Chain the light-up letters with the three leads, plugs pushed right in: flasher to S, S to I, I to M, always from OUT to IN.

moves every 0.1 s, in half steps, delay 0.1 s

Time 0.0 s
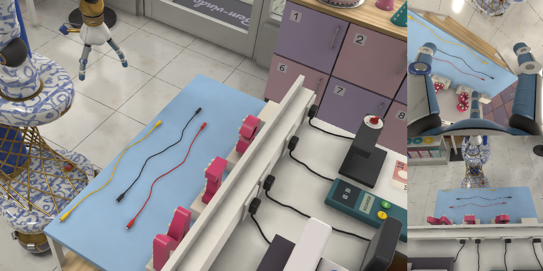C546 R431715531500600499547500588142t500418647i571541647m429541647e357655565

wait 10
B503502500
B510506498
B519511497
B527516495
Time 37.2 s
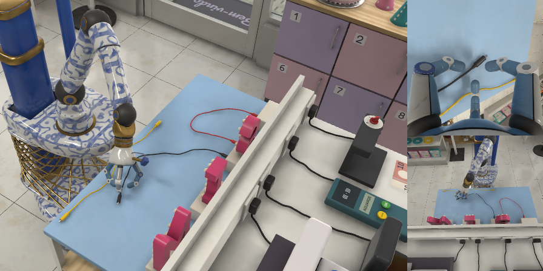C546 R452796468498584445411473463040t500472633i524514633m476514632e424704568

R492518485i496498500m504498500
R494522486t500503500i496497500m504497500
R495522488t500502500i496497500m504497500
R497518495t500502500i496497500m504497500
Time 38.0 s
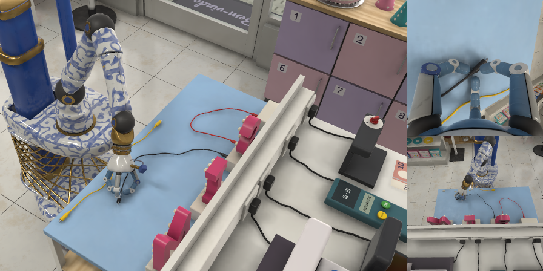C546 R451801465498584446411474463020t500481632i515509633m485509632e428706564

R496506499t500504500i496497500m504497500
Rt500504500i500499500m504497500
Rt500504500i500501500m504497500
R500504500t500504500i500501500m504497500
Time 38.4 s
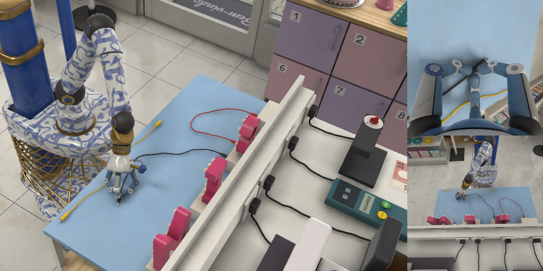C546 R450801465497584445411473463011t500486632i513506632m489506633e428706564

R498494499t500499501m504497500
R498484499t500498500i500500501m505497500
R501468498t500502499i498499499m503498498
R502460501t500504498i496498498m503498496
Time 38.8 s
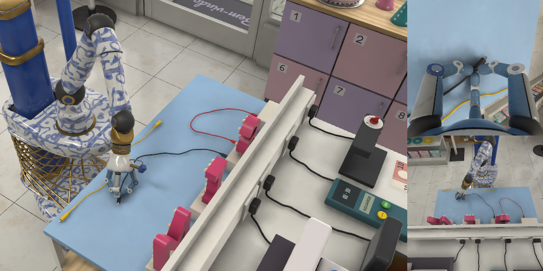C546 R450800465497584445411473463008t500486633i513507632m493504634e427706565

R500464500i497498498
R500474500
R500486500t500504498i498499499m504497497
R500494500i497498499m504496496
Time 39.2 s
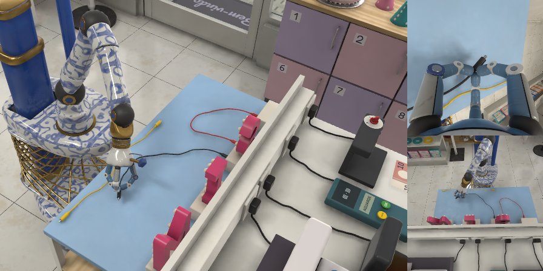C546 R450793465497584445411473463005t500488632i510506631m493505633e423704566

Rt500504498m505496496
hold
Rt500504498
hold
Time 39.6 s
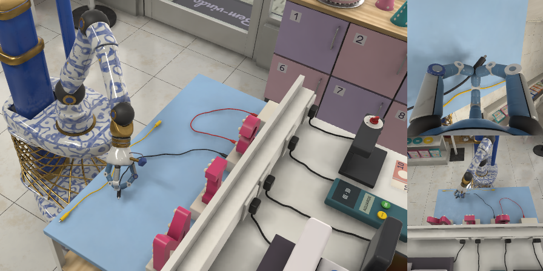C546 R450792465497584445411473463003t500489632i508505630m493505633e423704566

R504498501500498500500t500505497i498499499m507494495
R519490506500490500500t500507496i496498497m509493493
R537482514497480501500i495497497
R560476521497466501500t500507496m509493492
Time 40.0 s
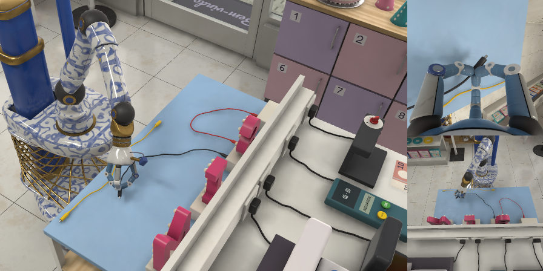C546 R452791466498584445412473461002t500490632i507504630m494506633e422703566

R577474529496456499500
R590476533497450497500t500508495i495498497m510492491
R600482536497446497500t500509494i494497496m511491490
R604492535494444498500i492497495m513490489
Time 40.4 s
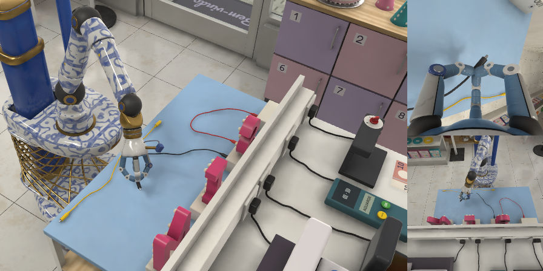C546 R468786471514582445427471438001t500490633i507503629m494506633e416701567

R604502535495444496500t500510493i492496494m513490488
R604514535497444495500
R602524530497446495500
R594532515497454495500
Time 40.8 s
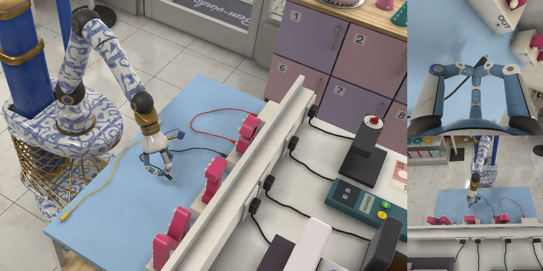C546 R490787479536580452457469415001t500491633i506503629m494506634e418702563

R587536498499468496500
R568532486501482496500
R547526484
R521514488
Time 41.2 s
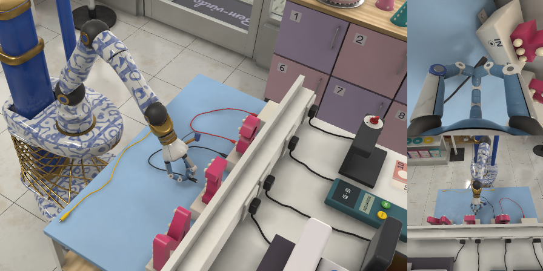C546 R509793480547579462478469408001t500491633i506503629m494506633e427707554

Rt500508494i494497496m512490490
Rt500507495i495498497m511491491
Rm510491491
R503500499
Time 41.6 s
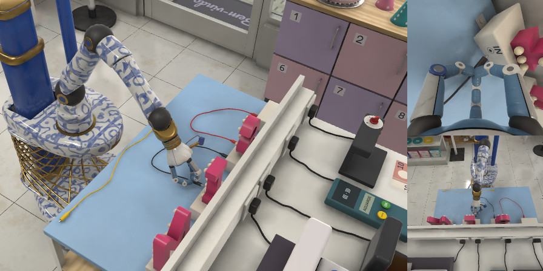C546 R511795478548579462478469407001t500491633i507503629m494506634e429708552

R505500497501502503500m510491491
R507500498503504505500
R508500496502504507500
R510500495503504505500
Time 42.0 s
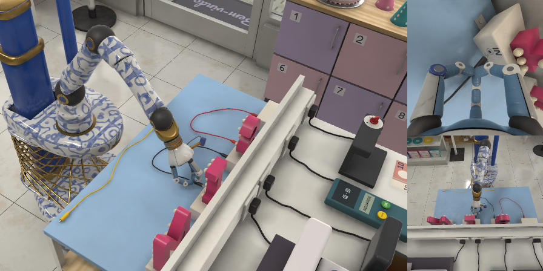C546 R512795478547580462478470407001t500491633i507503629m494506634e431709553

R510500495503502503500
R508500494
R508500494500496500500
R511498493500494500500
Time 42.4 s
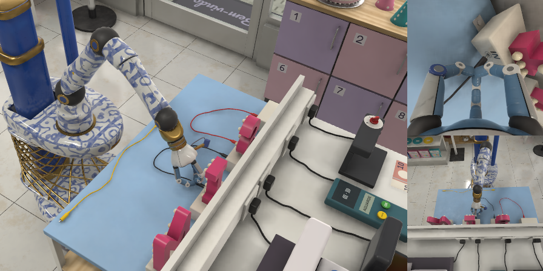C546 R514795477544582463477471407001t500491633i507503629m494506634e434711552

R511498493500490500500t500508494i494498496m511491490
R514500494498490499500t500509494i493497495m513490489
R515500492t500510493i492497494m514490487
R518500491500496500500m514490488
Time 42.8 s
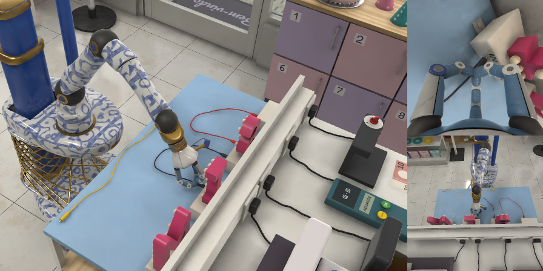C546 R515795476545582466482470406001t500490633i506502629m494506634e433711550

R516500488
R513500492
hold
hold
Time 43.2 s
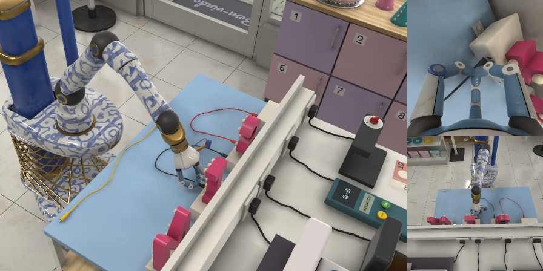C546 R516795476546583467484471406001t500490633i506502629m493505634e434712549

R508500496i493498495m514491488
R503500499t500503496i500501499m506495493
R500500500t500491500i511508502m492503497
R499498502t500483501i517512504m483508499
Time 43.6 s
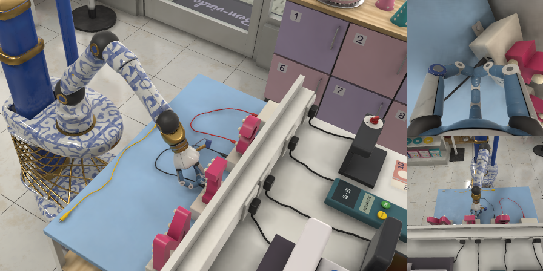C546 R516795476546582466484470406001t500490633i506502629m493505634e434712549

R497494503t500481502i517511504m481509500
R492488506t500488501m487507501
R485480508t500496500
R479470512500496500500m499501500
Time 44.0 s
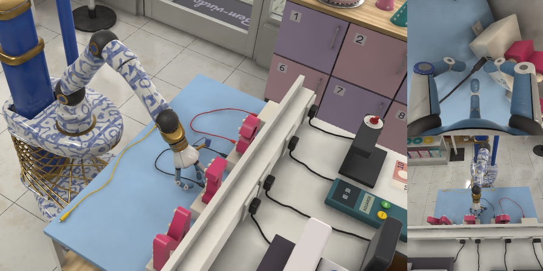C546 R516794476546582466484470406038t500472633i523513632m477513632e433711550

R466460521500480500500t500501499
R454456533500462500500
R448464553502450501500
R448478570502444501500
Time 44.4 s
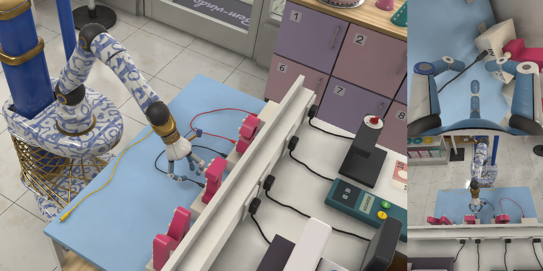C546 R509786481550582473497470405040t500472633i525514633m476514632e423706551

R452490579502440501500
R455498582502440501500
R459502583501440503500
R458504585503440503500
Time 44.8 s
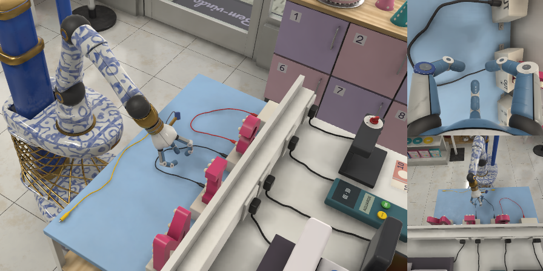C546 R499784497557582495535470411040t500472632i525514633m476514632e410701554

R458504585503438503500
R459504583501438503500
R459504583501440503500
R459506583501440503500
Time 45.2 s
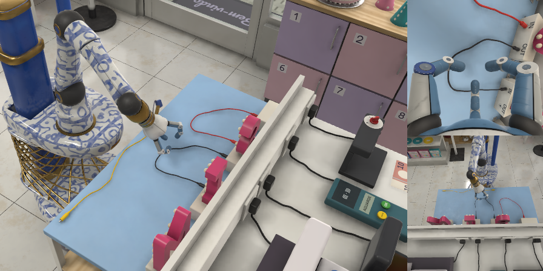C546 R490785515552583518570471435040t500472632i525514633m476514632e405700557

R459510583503440503500
R459516583503440503500
R460526578501444503500
R465536571501452503500
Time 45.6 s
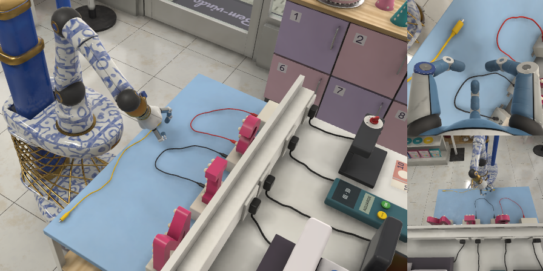C546 R481787533539584538591472469040t500472632i525514633m476514632e403699560

R472542554502470501500
R480542536502486501500
R488526517
R496510505
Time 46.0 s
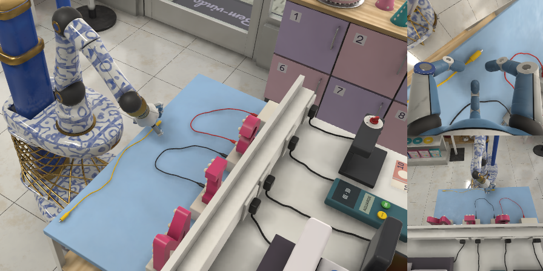C546 R475795545529584546596472491040t500472632i525514633m476514632e403699560

hold
hold
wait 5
R503504505t500505500i496498500m504498500
R505510510
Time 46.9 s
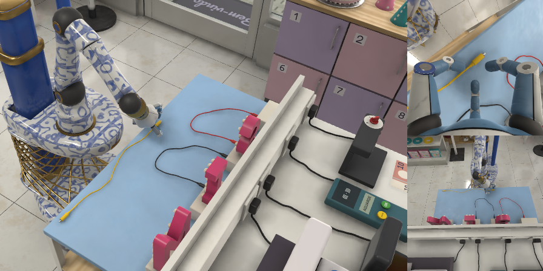C546 R474796546528584547596473491040t500472632i525514633m476514632e404699560

R506518513i496498500
R505522512t500503500i496497500m504498500
R503520509i496497500m504498500
R500516506t500503500i496497500m504498500
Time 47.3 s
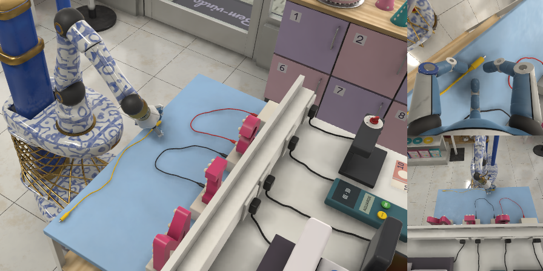C546 R475800548528584547596473491031t500477632i520512633m480512632e405699559

R499510502t500503500i495498500m504498500
Rt500503501i495498500m504498501
R502504501498500499500t500503501i495498500m504498501
Rt500504500i495497500m504497500
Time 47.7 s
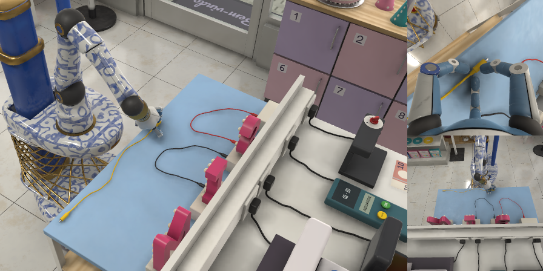C546 R475801549528584547596473491021t500480632i515509633m484510632e406700559

Rt500505500i495497500m505497500
Rt500504500i495497500m505497500
Rt500504500i500500499m505497500
R500502500t500504500i501500500m505497500
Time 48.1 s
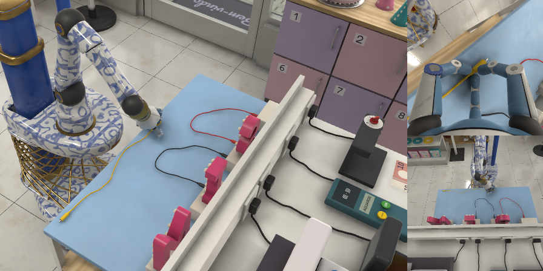C546 R475801549528584546596473491011t500485633i511507633m489506633e406700559

R500494500t500505500m505497500
R500482500t500505500m500500499
R500468500t500501499i498499499m502498497
R500460500t500502497i495497497m505495494
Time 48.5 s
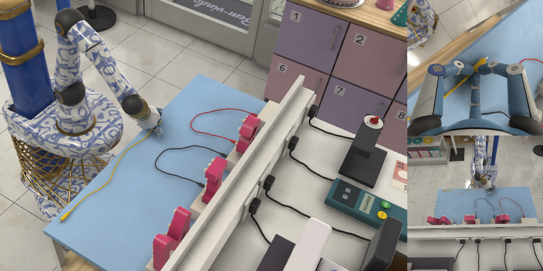C546 R475800549528584546596473491007t500489634i512507633m493506634e405699559

R500464500t500504496i492495495m509493493
R500474500t500506496
R500486500i494497497m509494494
R500494500
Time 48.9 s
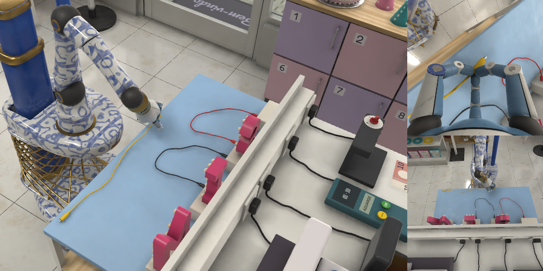C546 R475793549528584546596473491002t500489632i507504629m493505633e402699562

hold
hold
R503496484502512501500t500507496i495498497m510493492
R507490464502524501500t500509494i493496495m513491489
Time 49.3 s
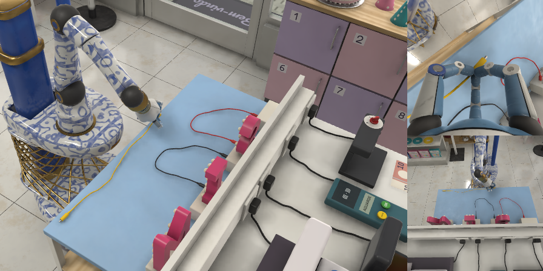C546 R475792549528584546596473491002t500489632i506503630m493505633e401699562

R510482442501536498500i492496494
R513478426501546498500t500510493i492496494m514490488
R517478415501554498500
R519482409501558498500
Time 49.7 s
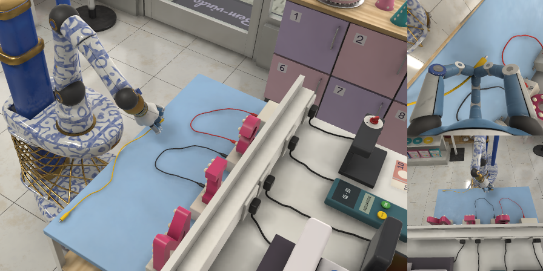C546 R478789538539583539591472468001t500490633i506502629m493506634e400698562

R517484407501558498500
R518488405501560498500
R520494406501560498500
R520498406499560497500
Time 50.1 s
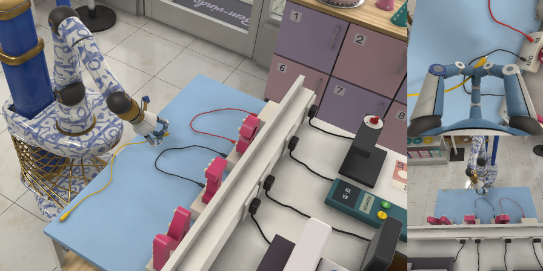C546 R482785518553583520569472433001t500490633i506502629m493506634e401699560

R520500404499560497500
R520504406499560497500
R520508406497560497500
R522512406497562497500
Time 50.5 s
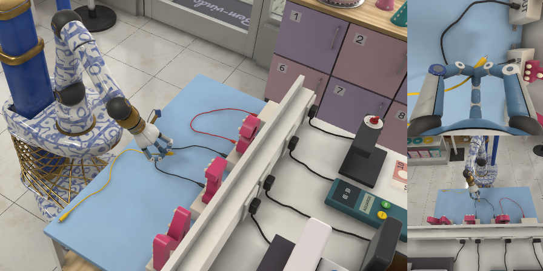C546 R486786497557582497535472410001t500490633i506502629m494506634e404700556

R524514407497562497500
R525520407497558497500
R535526410496544499500
R546532416496528499500
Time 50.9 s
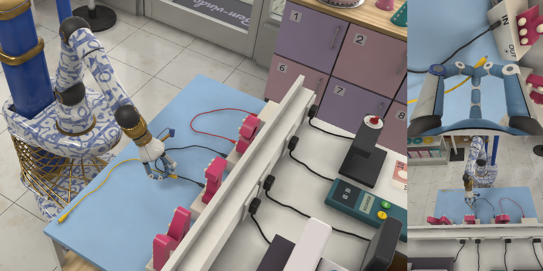C546 R491789476552581472493472404001t500490633i506502629m494506634e412702551

R550532436
R542526461
R526516483
R510506495498500499500
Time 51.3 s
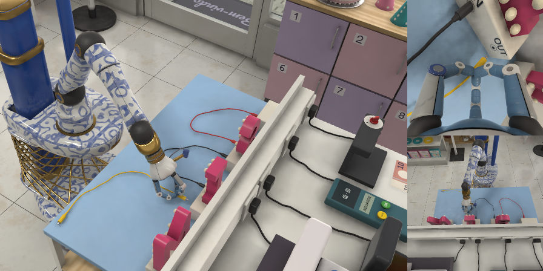C546 R500795462548581465482471406001t500490633i506502629m494506634e424709542

R502500501
hold
hold
hold
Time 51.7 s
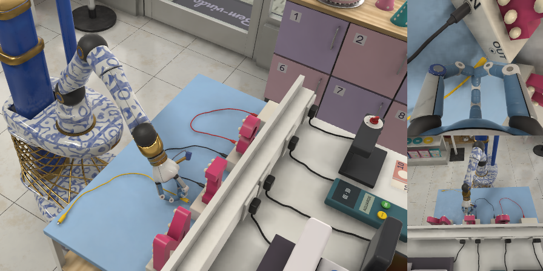C546 R501795462548580465481470406001t500490633i506502629m494506634e425710541

hold
R505498497500502500500
R508498496
R510498495
R510498495
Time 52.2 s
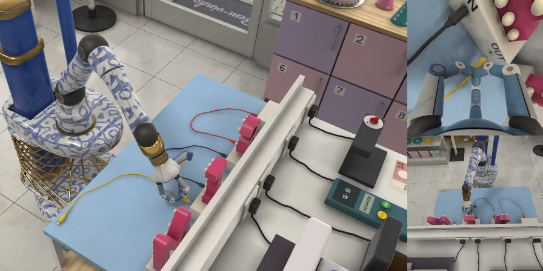C546 R502795461548580464481470407001t500490633i506502629m494506634e426710541

R510500495500502500500
R510500495
R509498492498498499500
R509498492498496499500
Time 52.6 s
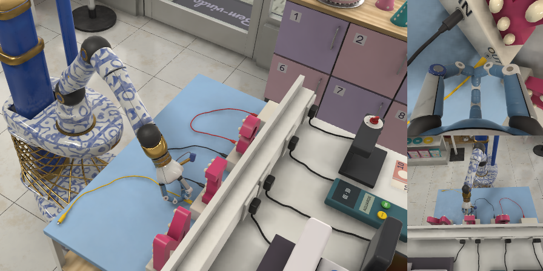C546 R504795460548580464480470407001t500490633i506502629m494506634e428712541

R511500493501494498500
R513500494
R515500492500496500500
R518500491
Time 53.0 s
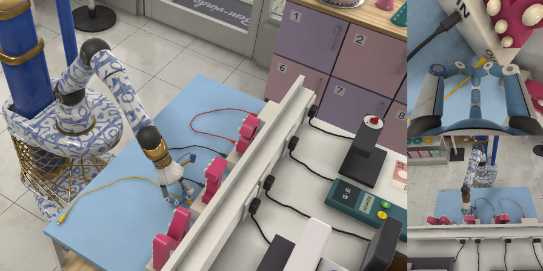C546 R505795459549580466483470406001t500490633i506502629m493505634e428713539

R518500489
Rm515490488
Ri492497495
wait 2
R506502496t500508494i495498496m512492489
R503502499t500498498i504504500m501499495
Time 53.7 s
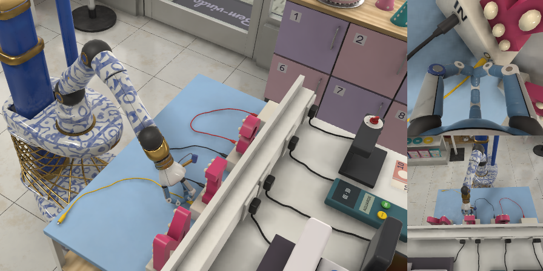C546 R506795458549580466484470406001t500489633i505502629m493505634e429713538

R500500500t500487501i515510503m488506499
R497500501t500483501i518512504m483509500
R492494504t500484501i518512504m482510501
R490486505t500493500i509506502m490506501
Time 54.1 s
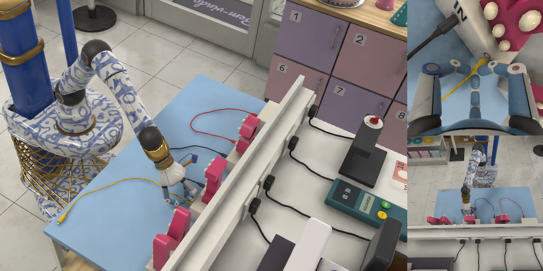C546 R506795458549580466484470406021t500479633i516509631m485509632e429713538

R484476510m496502500
R477468514500504500500
R457460518500516500500i500499500
R435456519501530503500
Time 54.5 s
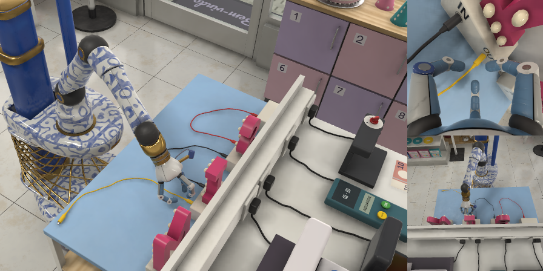C546 R503791460549580465483470406041t500472633i524515633m475514633e425710541

R407466508503542503500
R385484493503552503500
R374496481503558503500
R371502476503558503500
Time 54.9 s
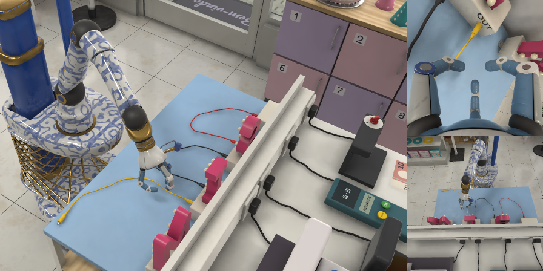C546 R484784461538581454458471414040t500472633i525514633m475514633e418704553

R371504471503558503500
R371504471503560505500
R371504471503560505500
R371506469503560503500
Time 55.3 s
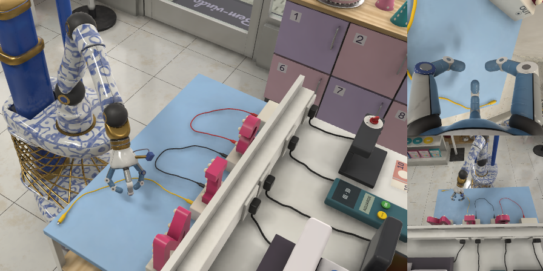C546 R457784456516582445427472438040t500472633i525514633m475514633e414702558

R369508469503560503500
R373512472503558503500
R382526475502552501500
R394540477502544501500
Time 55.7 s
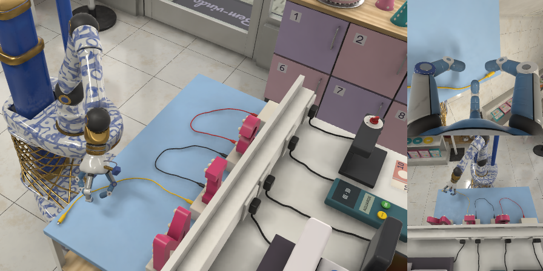C546 R429786450492584446408473472040t500472633i525514633m475514633e417702557

R421546483501528503500
R450542492
R476528496
R492510499
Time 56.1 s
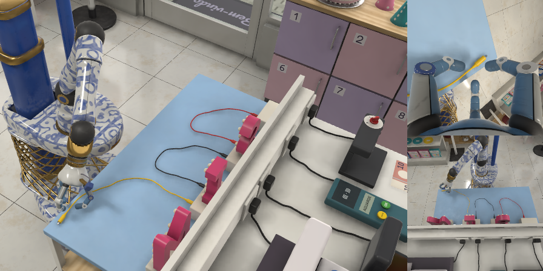C546 R412795447481584449404473492040t500472633i525514633m475514633e422705551

hold
hold
R497504495t500503500i497499500m503499500
R495510490t500505500i495498500m505498500
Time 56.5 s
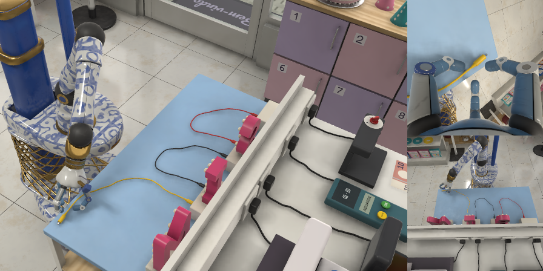C546 R411796447481584449404473492040t500472633i525514633m475514633e422706550

R494516487500502500500t500505500i495498500
R494518487t500504500i495497500m504497500
R497518491t500503500i495497500m504497500
R499516496t500503500i495497500m504497500
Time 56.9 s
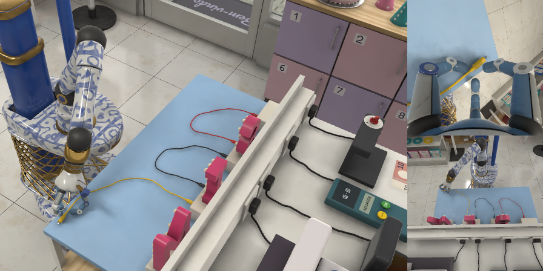C546 R410799444480584450404473493030t500477633i520512633m480512633e423707547

R498510499t500503500i495497500m505497500
Rt500503500i495497500m505497500
Rt500504500i495497500m505497500
Rt500504500i495497500m505497500
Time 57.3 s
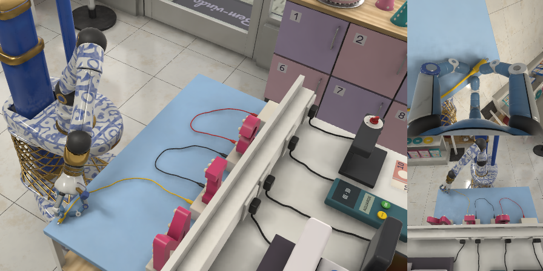C546 R410801444481584449404473493019t500480633i514508633m485509633e424708546

Rt500504500i498499500m505497500
Rt500504500i500500499m505497500
Rt500505500m505497500
R502502501t500505500m505497500
